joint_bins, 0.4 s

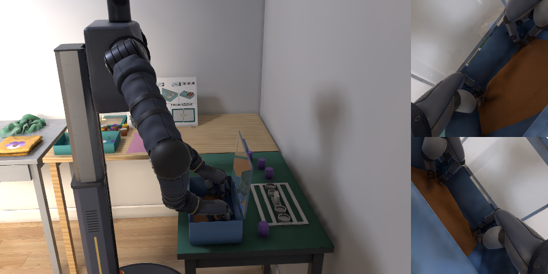R joints 27 58 -107 105 -52 -63 115, 334 -267 27, 36 -10 -93, 91 23 33, 0, tips 18 48 121, 24 57 127, 6 51 123, -11 43 56, -22 42 51. L joints 2 7 -63 90 -34 -54 50, 358 -78 27, 20 2 -98, -89 43 -17, 0, tips 16 -45 122, 25 -55 126, 6 -56 125, -10 -43 56, -22 -42 51. Torso joints 858. Base. Camera 103 -1249 765, 16 91 -38, 98 -18 -1

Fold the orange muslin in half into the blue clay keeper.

128 127 128 127 127 128 129 0 128 128 128 128 128 128 128 128 128 128 128 128 128 128 128 130 129 125 127 127 127 133 0 128 128 128 128 128 128 128 128 128 128 128 128 128 128 128 128 128 128 128
